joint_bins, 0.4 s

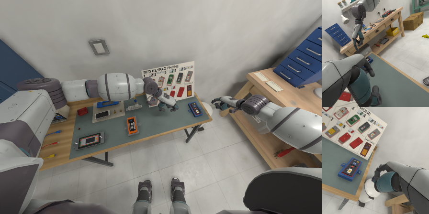R joints 14 71 -29 113 44 -44 31, 544 -413 95, -1 0 -100, 98 18 -1, 0, tips 44 96 117, 40 136 150, 7 50 80. L joints 74 37 -94 104 85 -44 -28, 525 -33 98, -5 0 -100, -3 100 0, 19, tips 24 -31 133, 25 -86 136, 9 -54 93. Torso joints 560. Base. Head 2 56. Camera 111 2 758, 56 2 -83, 3 -100 0

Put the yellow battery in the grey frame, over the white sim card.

128 128 128 128 128 128 128 1 128 128 128 128 128 128 128 128 128 128 128 128 128 128 128 128 41 128 128 128 128 128 128 128 128 128 128 116 169 134 128 128
